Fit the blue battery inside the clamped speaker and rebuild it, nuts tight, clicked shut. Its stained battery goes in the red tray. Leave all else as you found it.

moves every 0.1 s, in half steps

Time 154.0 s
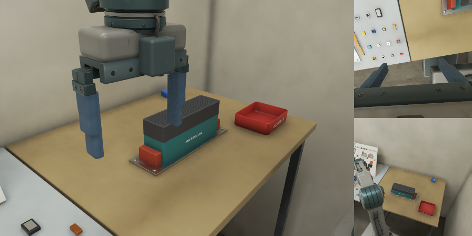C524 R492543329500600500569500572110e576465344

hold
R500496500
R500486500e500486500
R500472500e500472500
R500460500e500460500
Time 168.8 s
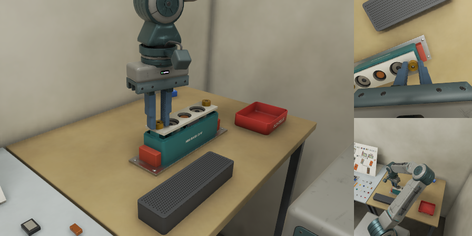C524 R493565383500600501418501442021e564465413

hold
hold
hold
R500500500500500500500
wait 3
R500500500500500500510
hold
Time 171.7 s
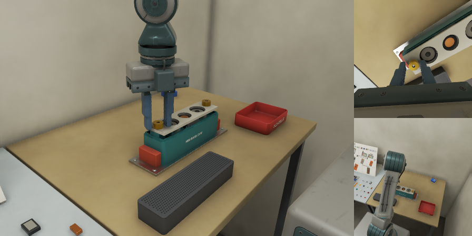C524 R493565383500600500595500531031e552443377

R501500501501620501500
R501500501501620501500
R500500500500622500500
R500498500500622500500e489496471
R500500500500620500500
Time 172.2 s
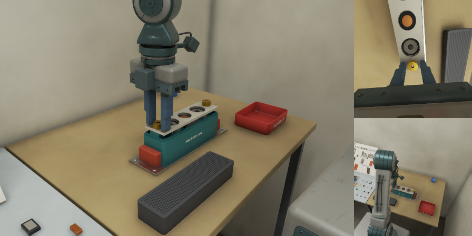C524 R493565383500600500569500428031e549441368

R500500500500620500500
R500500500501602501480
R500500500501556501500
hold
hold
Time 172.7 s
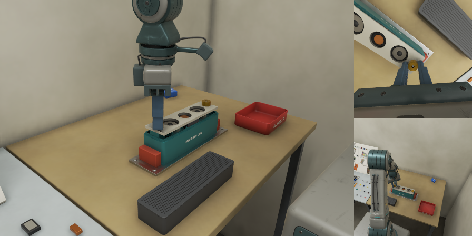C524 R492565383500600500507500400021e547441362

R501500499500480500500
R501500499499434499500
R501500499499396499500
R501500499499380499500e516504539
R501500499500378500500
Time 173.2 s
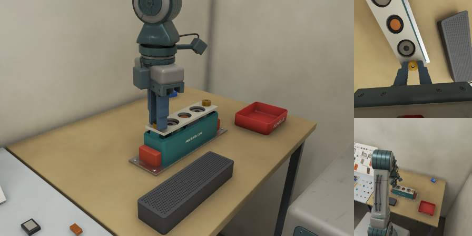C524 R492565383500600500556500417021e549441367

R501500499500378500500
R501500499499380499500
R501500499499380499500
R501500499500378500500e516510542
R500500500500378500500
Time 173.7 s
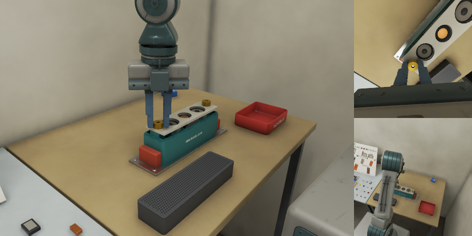C524 R493565383500600500596500526021e553443377

R500500500500380500500
R500500500501380499500
R499500499501380499500e514518546
R499500499500378500500
R499500499499378499500
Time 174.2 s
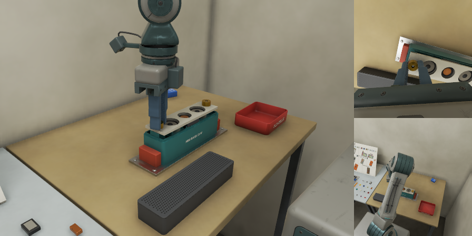C524 R493565383500600501518499598021e557447388

R499500499500380500500
R499500499500380500500
R499500499500380500500e517530549
R499500499500378500500
R499500499500378500500
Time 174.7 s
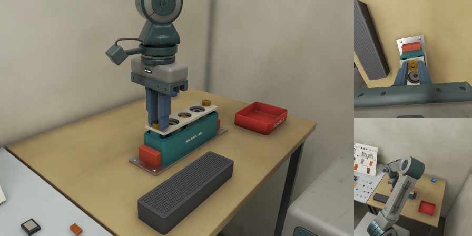C524 R493565383500600501427500568021e561454400

R499500499500380500500
R499500499500380500500e515542549
R500500497500380500500
R500500497499380501500
R499500499500398500500
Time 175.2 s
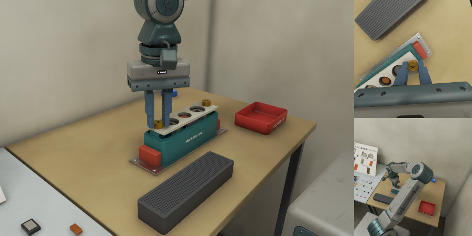C524 R493565383500600501411500454021e564464412

R499500499499442499500
hold
hold
R500500500500502500511
hold
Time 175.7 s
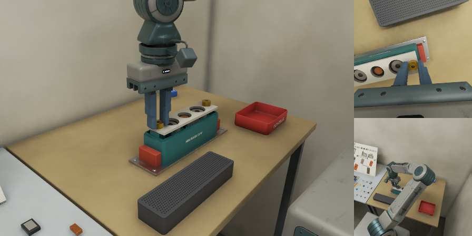C524 R493565383500600500426500433023e564466414

hold
R501502499500500500500
R501502499500504500500
R501500499500540500500e498490493
R500500500500588500500
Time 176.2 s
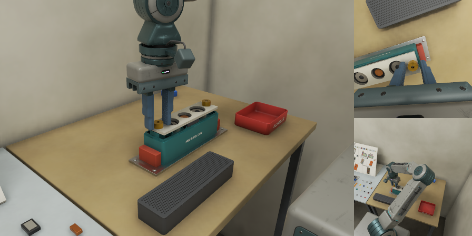C524 R493565383500600500419500442032e564465413

R500500500500614500500
R499498499500620500500
R500498500499620501500e490464461
R500500500499620501500
R501500501500622500500
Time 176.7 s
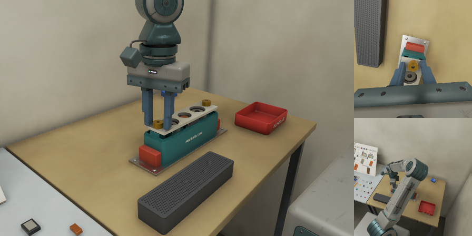C524 R493565383500600500411500545032e561455403

R500500500500622500500
R500500500500620500500e486474457
R500500500499620499500
R500500500499620499500
R501498499500620500500
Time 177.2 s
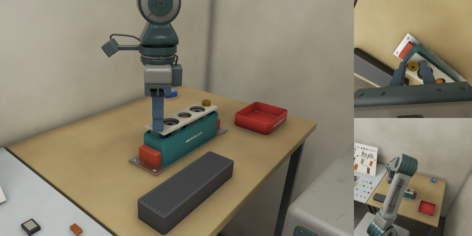C524 R493565383500600500502500600032e557448390

R501498499500620500500e487480458
R500500500500622500500
R499500501500622500500
R500500500500620500500
R501500499500620500500e489490465
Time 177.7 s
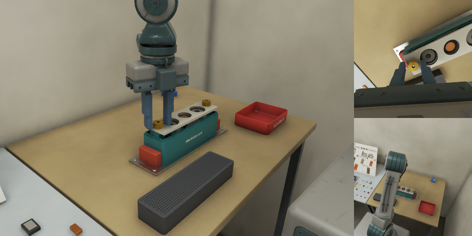C524 R493565383500600500586500551032e553443378

R500500500501620501500
R501500501501620501500
R501500499500620500500
R500500500500620500500e488494469
R500500500500620500500
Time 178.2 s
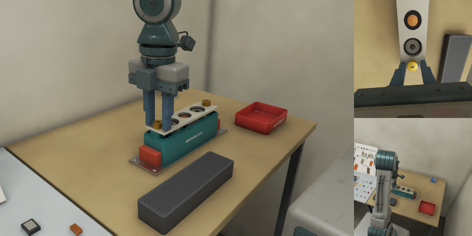C524 R493565383500600500577500436032e550441369

R500500500500620500500
R500500500501618501480
R500500500501582501500
R500498500500534500500
hold
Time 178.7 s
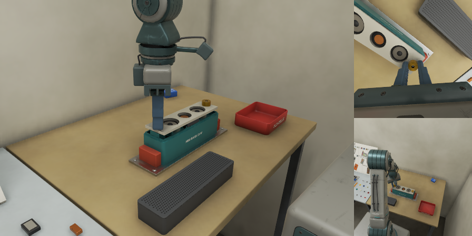C524 R492565383500600500506500400020e547441362

R501498499500496500500
R501498499500458500500
R501500499500410500500e512500531
R501500499500384500500
R501500499499378499500
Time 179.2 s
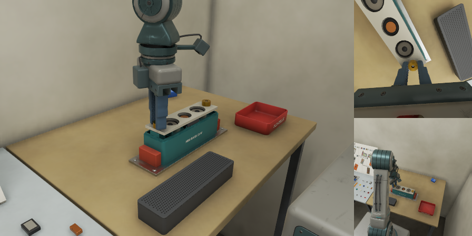C524 R492565383500600501556501417020e549441367

R501500499499378499500
R501500499499378499500
R501500499500378500500e517508540
R501500499500378500500
R500500500499380499500
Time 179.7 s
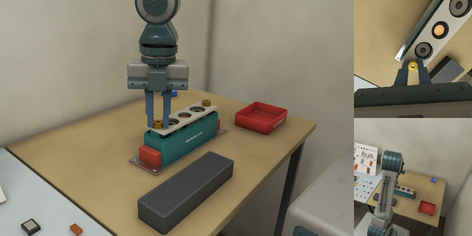C524 R493565383499600500599501515020e553442376

R500500500500380497500
R500500500501380499500
R500500500500378500500e519516545
R499500499500378500500
R499500499500380500500
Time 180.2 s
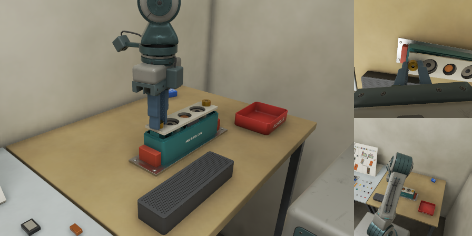C524 R493565383500600500529500596020e556446387

R499500499500380500500e516522548
R499500499500378500500
R499500499500378500500
R499500499500380500500e516532548
R499500499500380500500
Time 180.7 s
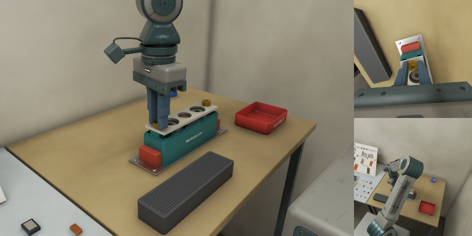C524 R493565383500600501427500568020e561453399

R499500499500380500500
R499500499500380500500e513538548
R499500499500380500500
R499500499500378500500
R500500497500382500500e511544541
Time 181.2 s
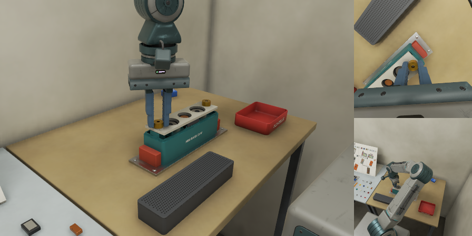C524 R493565383500600501403500475020e564463411

R499500499500420500500
R500500497500466500500
hold
hold
R500500500499502499512
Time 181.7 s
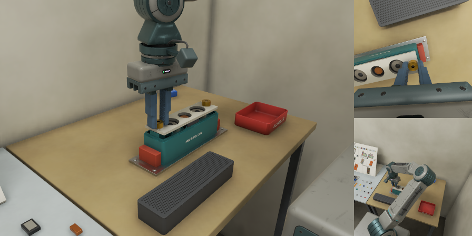C524 R493565383500600501426500433020e565467414

hold
R500500500500504500500
R501500499500540500500
R501500499500588500500
R501500499500614500500
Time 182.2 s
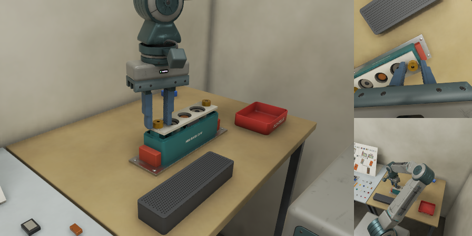C524 R493565383500600500409500459032e564463411

R500500500500620500500e490462461
R500500500499622501500
R500500500499622501500
R501498499500620500500e486466457
R500500500499620499500
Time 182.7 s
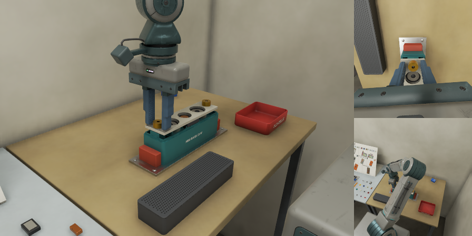C524 R493565383500600501423499564032e561453400

R500500500499620499500
R500500500500620500500
R500498500500620500500
R500500500500622500500e486480459
R500500500500622500500
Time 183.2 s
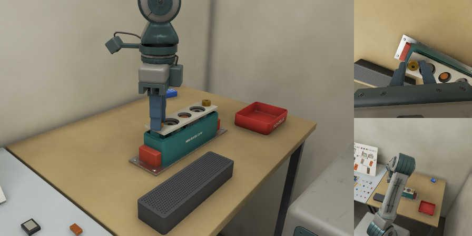C524 R493565383500600500513500599032e556446388

R500500500500620500500
R500498500500620500500
R500500500500620500500
R500500500500620500500e487490467
R500500500500620500500
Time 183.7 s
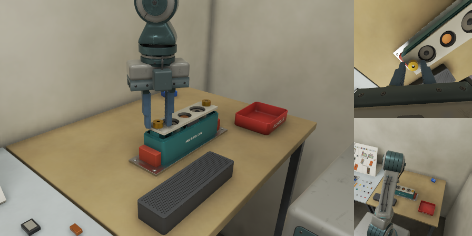C524 R492565383500600500598500520032e552443377

R501500501500620500500
R501500499501620501500
R501498499501620501500e490494466
R500498500500622500500
R500500500500622500500
